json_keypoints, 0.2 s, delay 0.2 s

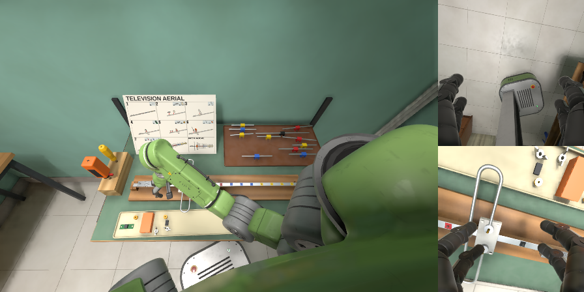R 410 34 100, 2 5 -100, 10 99 5, 87, tips 19 -54 147, 18 48 147, -18 47 147, -18 -49 147. L 19 541 134, 0 0 -100, 96 -28 0, 126, tips 18 74 147, 18 -74 147, -18 -74 147, -18 74 147. Base. Head -25 55. Camera 96 -29 764, 52 -24 -82, -42 -91 0
{"right": {"points": [408.1, 27.7, 219.8, 405.0, -19.3, 97.2, 415.6, 86.9, 102.8], "thumb": [18.7, -54.4, 146.8], "index": [18.4, 48.4, 146.7], "middle": [-18.4, 47.4, 146.6], "ring": [-18.4, -48.7, 146.8]}, "left": {"points": [19.4, 540.9, 254.1, 89.4, 520.7, 134.0, -50.8, 561.8, 134.2], "thumb": [18.4, 74.0, 146.6], "index": [18.4, -74.1, 146.5], "middle": [-18.4, -74.1, 146.5], "ring": [-18.4, 74.1, 146.5]}, "base": [0.0, 0.0, 0.000], "head": [-0.436, 0.961]}

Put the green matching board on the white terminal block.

{"right": {"points": [396.8, 82.5, 209.7, 411.0, 59.1, 86.8, 392.6, 132.4, 94.2], "thumb": [18.7, -40.2, 146.8], "index": [18.4, 29.0, 146.7], "middle": [-18.4, 28.1, 146.6], "ring": [-18.4, -30.1, 146.8]}, "left": {"points": [19.3, 540.8, 254.2, 89.3, 520.7, 134.1, -50.9, 561.8, 134.3]}, "base": [0.1, 0.0, 0.000]}
